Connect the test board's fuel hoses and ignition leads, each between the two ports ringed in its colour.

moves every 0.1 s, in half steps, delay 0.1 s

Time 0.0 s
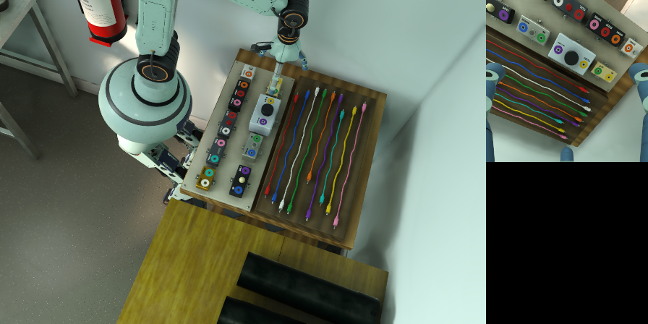C565 R548775459499600499532501595142t500418647i571541647m429541647e465690468

hold
R503498498499512498500
R507494492498532494500
R511490487499550488500
R513486483499566486500
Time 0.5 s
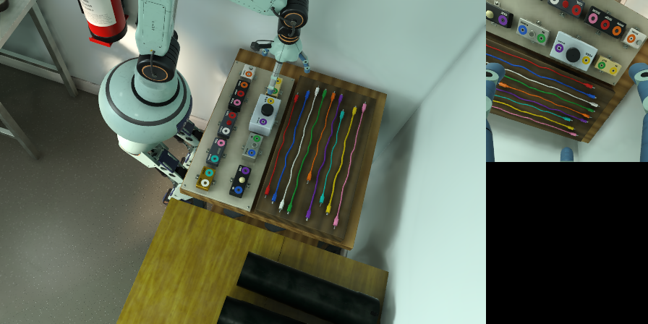C565 R549774458502600498547500589142t500418647i571541647m429541647e464690468

R514484482501574484500
R517484483503578483500
R517486483505576484500
R516486481507574482500
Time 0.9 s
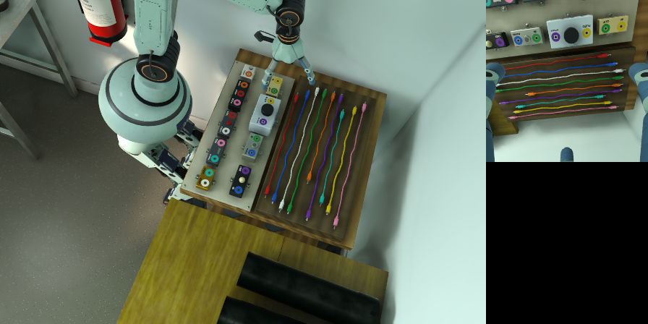C565 R553770454513599495586491551142t500418647i571541647m429541647e461689469

R516484481509574481500
R515484484510574480500
R515486484513576481500
R516486481515576479500
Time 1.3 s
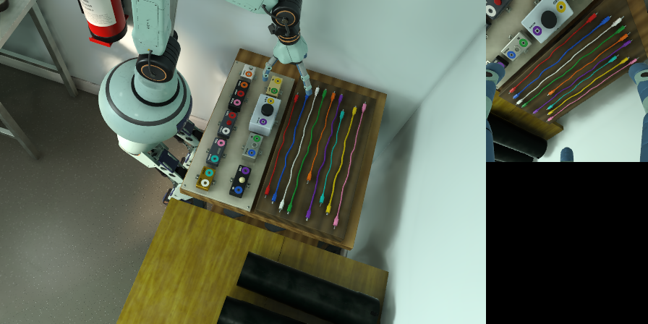C565 R557767450523597492597477497142t500418647i571541647m429541647e459689470

R516484481516574478500
R517484483518572477500
R517486483521570477500
R517486483522570476500
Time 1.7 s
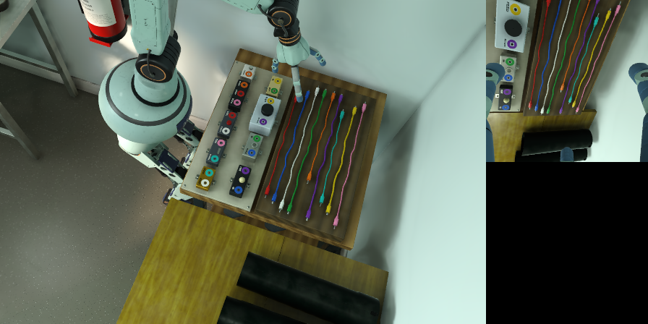C565 R561764446533594489575466443142t500418647i571541647m429541647e456689470

R514484482524570475500
R514484482527568476500
R516486481530570473500
R517486483530568473500
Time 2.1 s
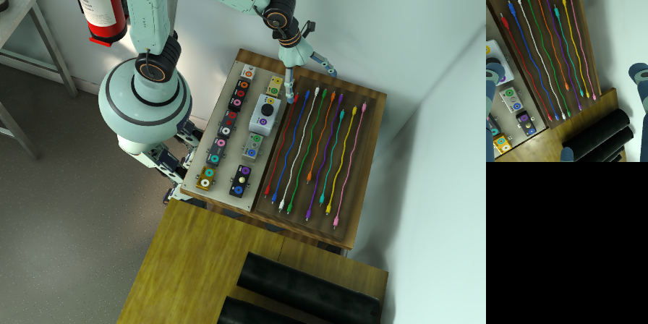C565 R565760442544589486529471409142t500418647i571541647m429541647e454689471

R517486483531564475500
R517486483533564474500
R516486481536564471500
R514484482536562471500
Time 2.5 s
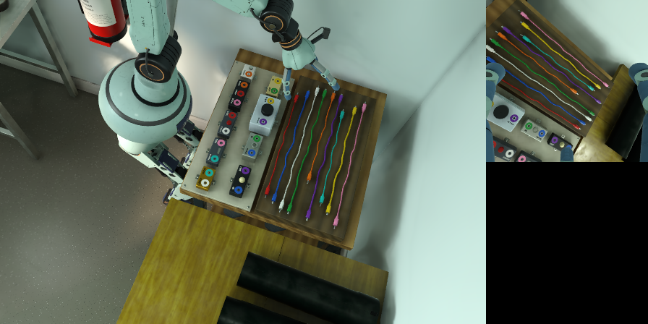C565 R569757438553583483477495403142t500418647i571541647m429541647e453689472

R514486482535558474500
R514488485532550476500
R510492490526536481500
R505494494518524487500
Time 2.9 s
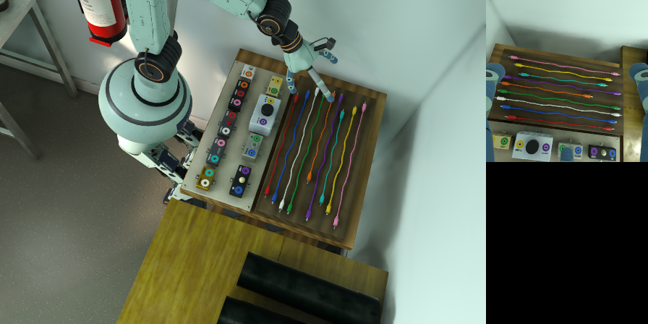C565 R572754434560577480443525422142t500418647i571541647m429541647e453689473

R504496495510514493500
R502500499503506498500
hold
R500500500
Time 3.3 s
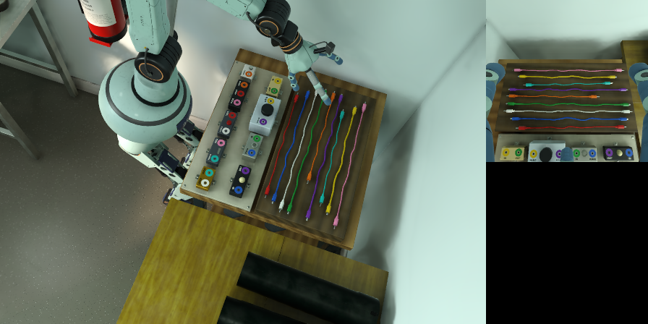C565 R573754434562576480437533430142t500418647i571541647m429541647e453689473

hold
B495499500
B485498502
B477496503
B479496502
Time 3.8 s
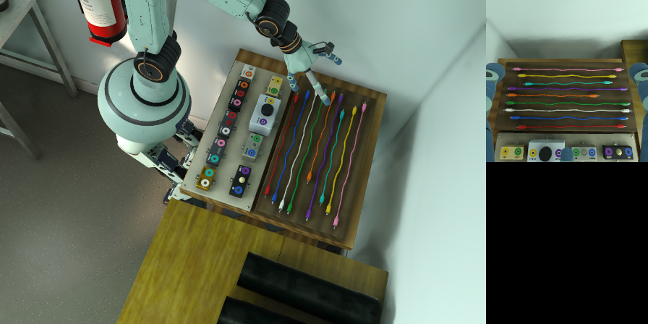C565 R571754434562576480437532429142t500418647i571541647m429541647e450689474

hold
hold
hold
hold
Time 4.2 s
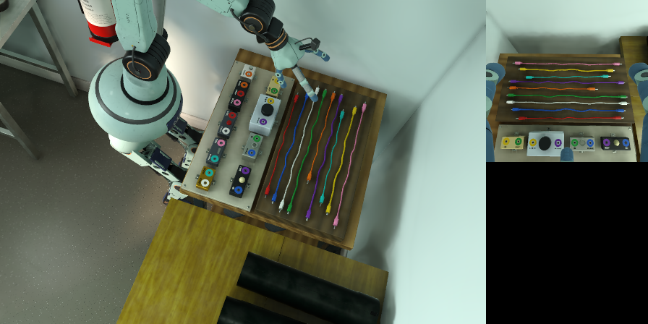C565 R564754435562576480438532429142t500418647i571541647m429541647e444689474

hold
hold
hold
hold
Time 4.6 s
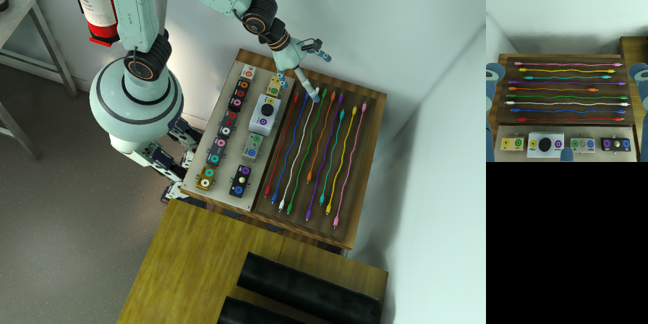C565 R565754435562576480438532429142t500418647i571541647m429541647e445689474

hold
Rt500502500i497498500m503498500
Rt500505500i492496501m508496501
Rt500509502i475486506m525486506
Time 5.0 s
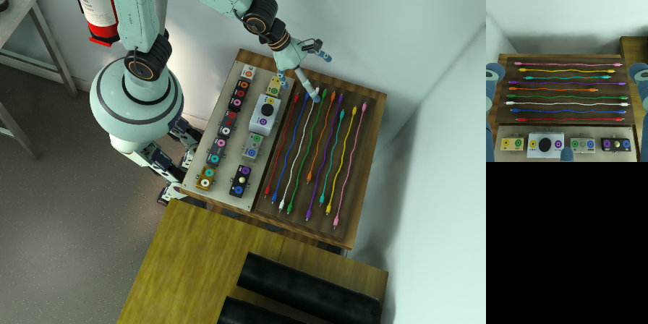C565 R565754435562576480438532429142t500419647i570540647m430540647e445689474

Rt500511502i475486504m525486504
Rt500511502i475486502m525486502
Rt500509501i476486499m524486499
Rt500509500i476486496m524486496
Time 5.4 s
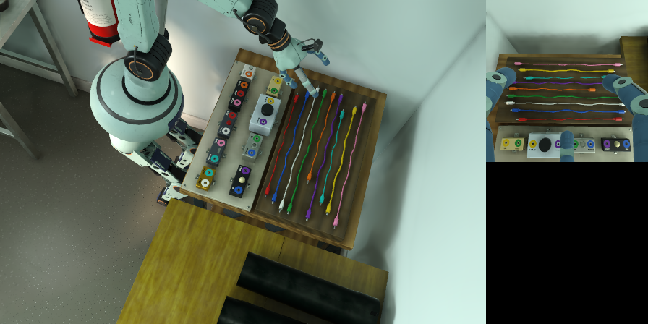C565 R565754435562576480438532429097t500431649i543525651m457525651e445689474

Rt500509499i478487495m522487495
Rt500512497
Rt500509498
hold
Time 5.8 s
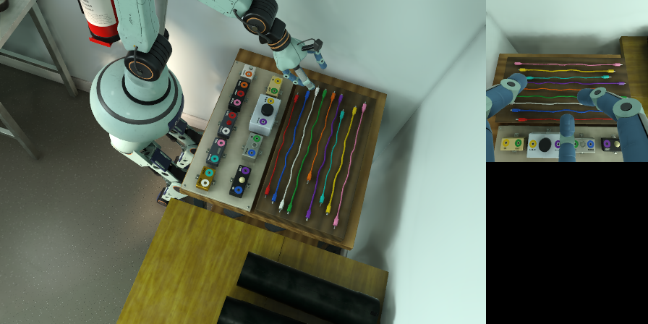C565 R565754435562576480438532429048t500444648i517510647m483510647e445689474

hold
R500502500
R500510500e500510500
R500526500e500524500
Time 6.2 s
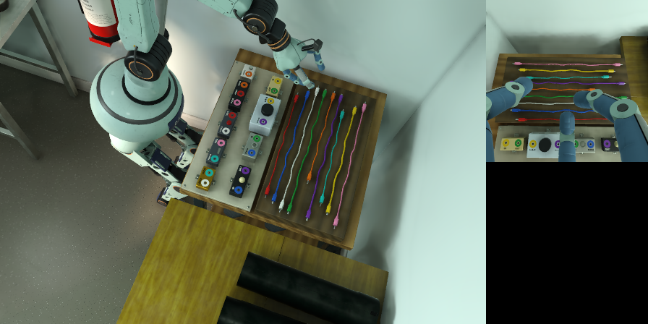C565 R565754435562576480438532429041t500449647i515509646m485509646e445689474

R498542501e502536499
R500550500e502540499
R502546499e502540499
R500542500e502540499
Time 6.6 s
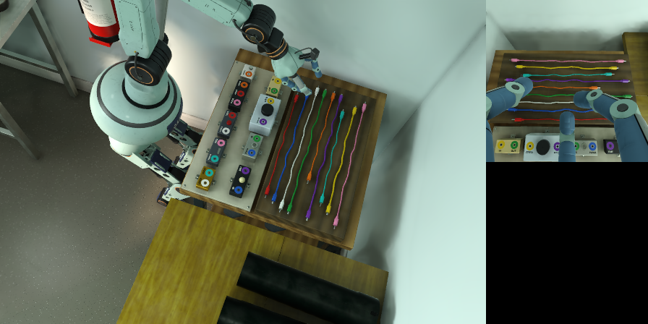C565 R565764435562576480438532429041t500449647i515509646m485509646e445696474

R500540500e500540500
R500534500e498540501
R500518500e497532502
hold
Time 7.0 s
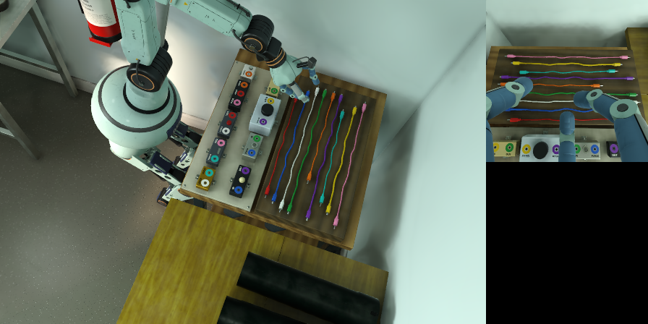C565 R565772435562576480438532429041t500449647i515509646m485509646e445705474

hold
hold
hold
R501500504
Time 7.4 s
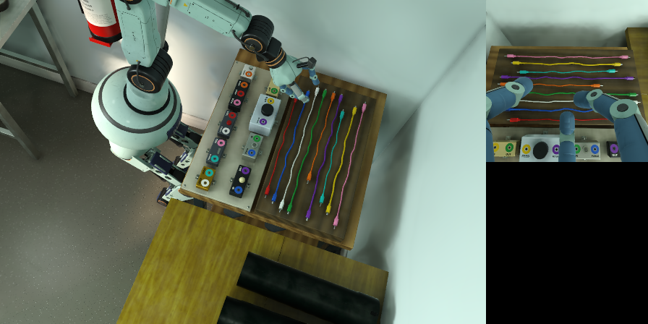C565 R565772435562576480438532429041t500449647i515509646m485509646e445706474

R508500528499496508500
R517500557499492516500
R526502583499488523500
R532504601498484528500
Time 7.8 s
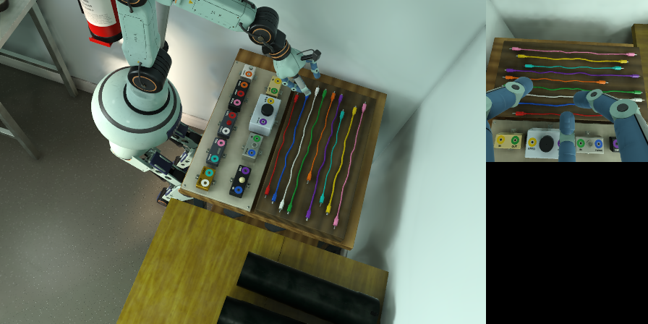C565 R567772444557580482438527426041t500449647i515509646m485509646e446706472

R532524601498480531500
R528550589499478533500
R522578563502478533500
R516600538504478532500
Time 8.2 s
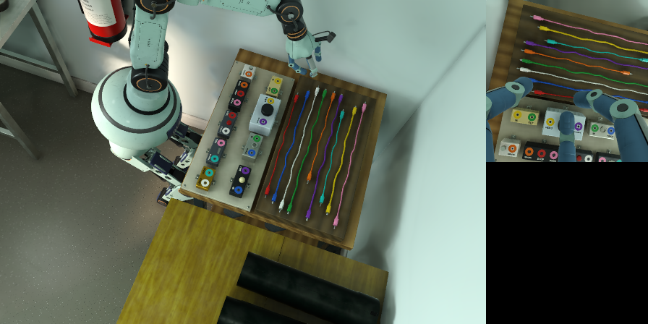C565 R573779464539591487445511417041t500449647i515509646m485509646e460708468

R511612522504480529500
R509612516505480526500
R508614514505480526500
R507610512506480525500
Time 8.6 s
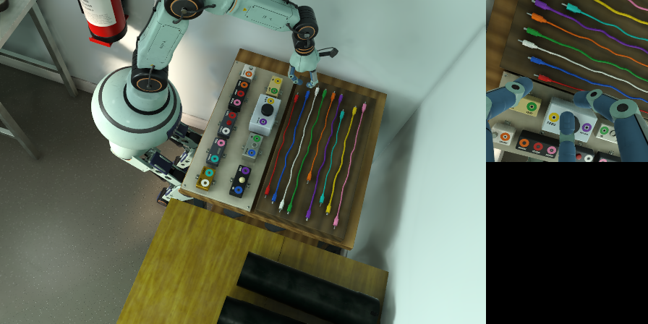C565 R574804469519598494457502410041t500449647i515509646m485509646e478712469

R505598511507482522500
R504582509506486518500
R503558508504490512500
R502540506503494508500
